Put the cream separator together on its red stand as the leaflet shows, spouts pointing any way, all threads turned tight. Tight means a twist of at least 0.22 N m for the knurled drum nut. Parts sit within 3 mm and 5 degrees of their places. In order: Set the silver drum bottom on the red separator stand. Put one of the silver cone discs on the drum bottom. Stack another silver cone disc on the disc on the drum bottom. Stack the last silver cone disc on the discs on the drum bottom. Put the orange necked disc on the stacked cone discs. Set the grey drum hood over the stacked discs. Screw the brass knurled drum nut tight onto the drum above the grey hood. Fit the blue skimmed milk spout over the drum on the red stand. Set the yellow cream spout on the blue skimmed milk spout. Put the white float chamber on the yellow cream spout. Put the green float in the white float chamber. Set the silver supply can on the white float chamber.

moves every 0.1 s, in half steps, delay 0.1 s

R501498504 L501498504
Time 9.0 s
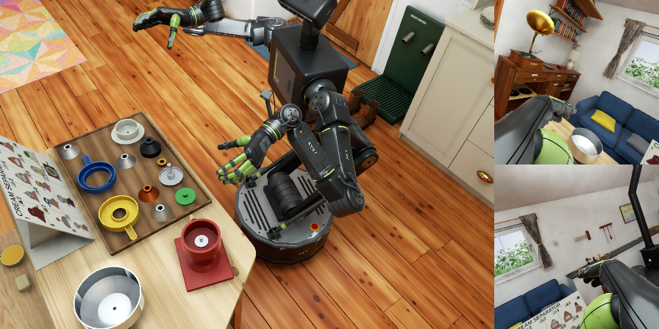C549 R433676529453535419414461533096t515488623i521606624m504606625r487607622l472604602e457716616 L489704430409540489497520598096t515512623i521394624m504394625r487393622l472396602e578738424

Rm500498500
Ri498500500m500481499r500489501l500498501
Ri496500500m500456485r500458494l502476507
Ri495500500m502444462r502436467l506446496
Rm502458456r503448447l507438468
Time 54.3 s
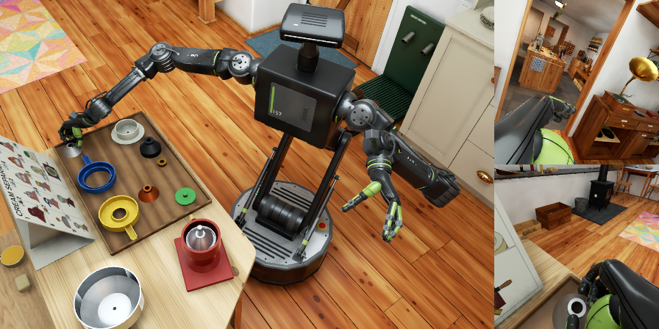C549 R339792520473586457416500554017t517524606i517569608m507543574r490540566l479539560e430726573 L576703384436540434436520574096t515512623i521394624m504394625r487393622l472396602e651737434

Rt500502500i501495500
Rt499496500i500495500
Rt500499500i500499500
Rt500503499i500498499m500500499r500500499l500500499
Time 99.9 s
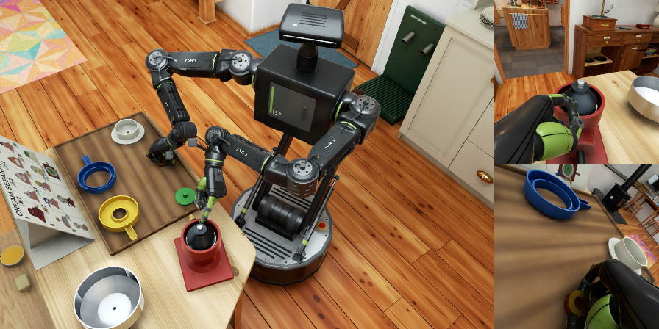C549 R428799506500600500405500530017t517524607i517568608m507545563r490543556l478541551e428728566 L468760432445577467449500586000t532422595i529390621m506460564r490463559l478462554e545721430

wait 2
Li499501501
hold
L503496503i499500501
R503488501 L507486512
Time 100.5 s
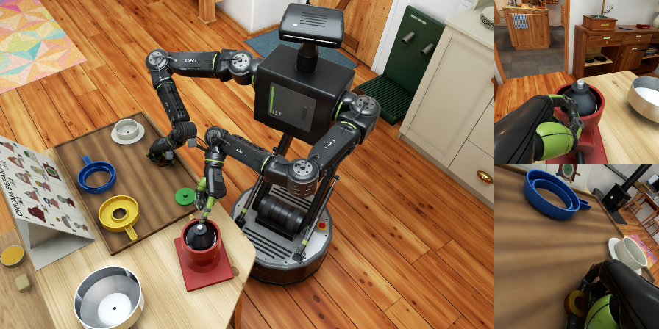C549 R428799506500600500405500530017t517524607i517568608m507545563r490543556l478541551e428728566 L468760432445577467449500586000t532422595i528391622m506460564r490463559l478462554e545721430

R503474501 L512474525501504502500i500499500
R501448497 L522470528501508504500
R500428489500498500500 L532474522500510506500
R494428457500490500500 L547482510498518511500
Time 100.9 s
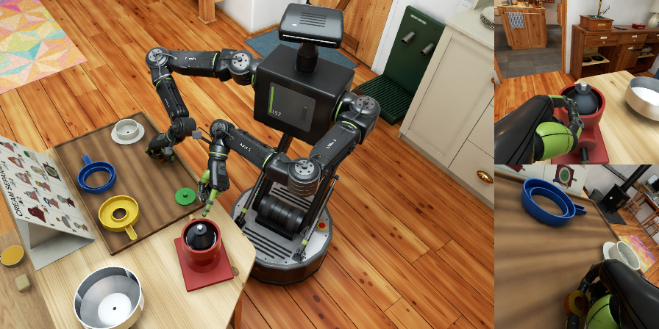C549 R428792506500600500405500530017t517524607i517568608m507545563r490543556l478541551e428727567 L471756437442576470453499588000t532422595i528390622m506460564r490463559l478462554e546720429

R488438425500480500500 L558488501499526513500e566496453
R485450405500474500500 L565492496499528515500e582492447
R483458400501474502500e488496436 L566492494498530518500
R481462400501474502500e492492430 L561494491498532518500
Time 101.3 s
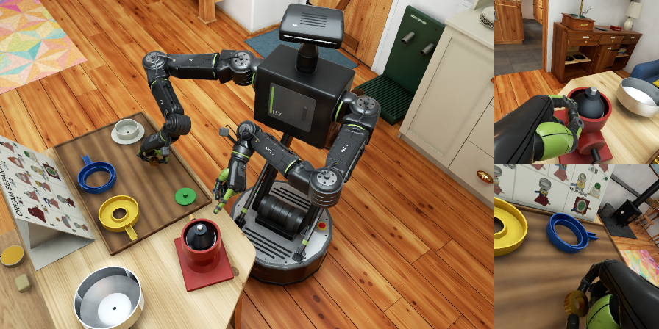C549 R425779486501600500401501513017t517524607i517568608m507545563r490543556l478541551e426725555 L484753437428567483473496596000t532422595i528390622m506460564r490463559l478462554e565719417

R483462400498474501500e497492431 L556498485499530515500e611518461
R486462398498474501500e499494430 L547508473499530515500e626542471
R488460397498474501500e502492428 L539510461498532518500e639548483
R493458398498474501500e506488427 L532514451498532518500e645552498
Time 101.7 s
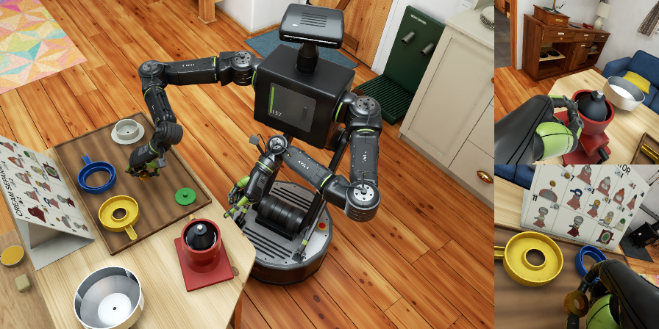C549 R421772466501600500400501496017t517524607i517568608m507545563r490543556l478541551e426724543 L493753433419559498494495600000t532422595i528390622m506460564r490463559l478462554e584723412

R497458398498472501500 L526520445498530518500e635552512
R503460402499468503500 L522522440498528518500e619536520
R508462409499464503500 L520522441498528518500
R512464416498462501500 L517518450499524513500
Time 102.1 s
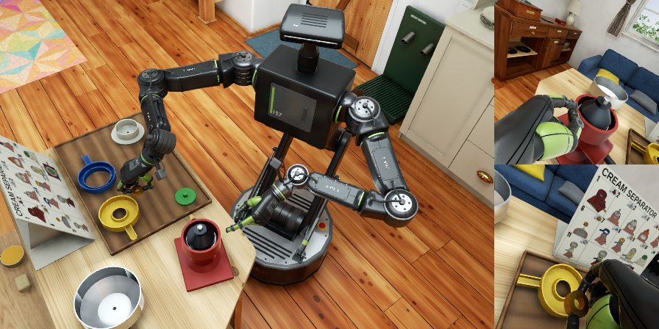C549 R421764444500600501404501473017t517524607i517568608m507545563r490543556l478541551e428721528 L498757422414548516517497599000t532422595i528390622m506460564r490463559l478462554e613732413

R516466421498462501500 L513512463500518511500
R522466425498462501500 L507506480500510506500
R526468430498462501500
R534470439498462501500
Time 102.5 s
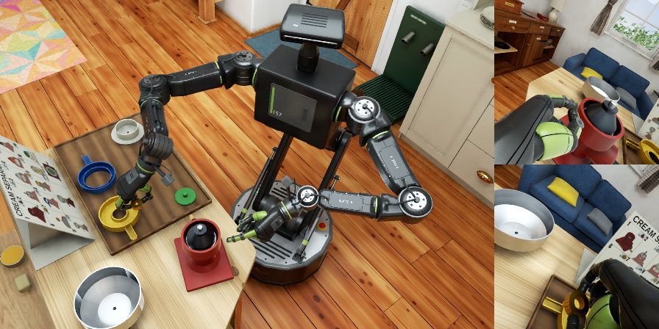C549 R425757427500600501415501447017t517524607i517568608m507545563r490543556l478541551e431718516 L500760415413543526528499596000t532422595i528390622m506460564r490463559l478462554e624733416

R542474447498462501500
R551476455498462501500e514490469
R560480460497462499500e513492473
R567484468497462499500e512496476
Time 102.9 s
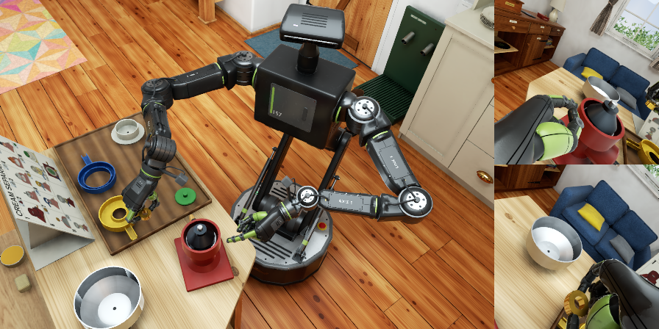C549 R434752415500600501434500425017t517524607i517568608m507545563r490543556l478541551e435716509 L500760415413542526528499596000t532422595i528390622m506460564r490463559l478462554e624733416

R574488476500462500500e512498476
R582492483500462500500e511500479
R586494488500464500500e510502481
R576496496500472500500e509504484
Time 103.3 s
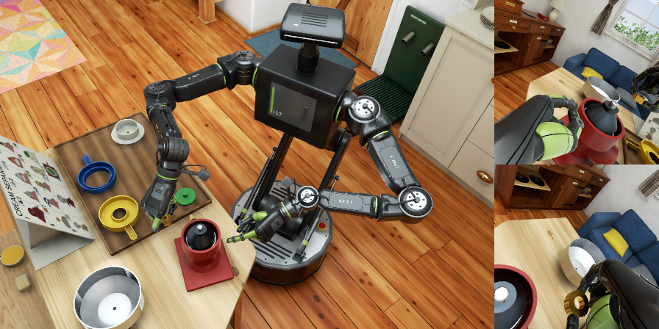C549 R451750410500600500458500409017t517524607i517568608m507545563r490543556l478541551e438715504 L500760415413542526528499596000t532422595i528390622m506460564r490463559l478462554e624733417

R560496500499478498500e506504487
R535498502499486498500e502502495
hold
hold
